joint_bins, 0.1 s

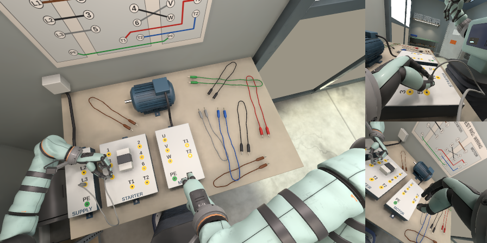R joints 137 52 -75 136 -115 107 -100, 305 -28 297, 0 1 -100, 100 0 0, 19, tips 13 24 104, 18 55 105, 3 55 105. L joints 57 58 -50 72 -77 120 104, 424 226 103, -82 -29 -50, -26 96 -12, 2, tips 13 -29 104, 13 -48 106, 6 -38 52. Torso joints 230. Base. Camera 336 12 781, 31 -14 -94, -26 -96 6

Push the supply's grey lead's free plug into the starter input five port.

128 128 128 128 128 128 128 62 128 128 128 128 128 128 128 128 128 129 129 127 128 127 128 130 0 128 128 128 128 128 128 128 128 128 128 128 128 128
